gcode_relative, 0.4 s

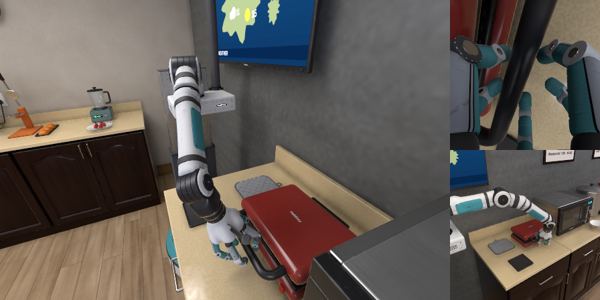R 774 -51 981, 14 42 -90, -58 -70 -42, 56, tips 0 -38 146, 33 -11 147, 20 28 146, -20 28 147, -33 -11 146. Camera 1127 -221 1492, -84 31 -45, 37 93 -5

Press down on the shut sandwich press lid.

G91 G1 X-2.8 Y-6.5 Z20.3 A0.0 B0.0 C0.0 S71.9
M100 (thumb) 0.0 0.4 0.2
M100 (index) 4.0 -1.0 0.0
M100 (middle) 2.8 3.3 0.0
M100 (ring) -2.0 2.7 0.0
M100 (little) -4.2 -1.8 0.0
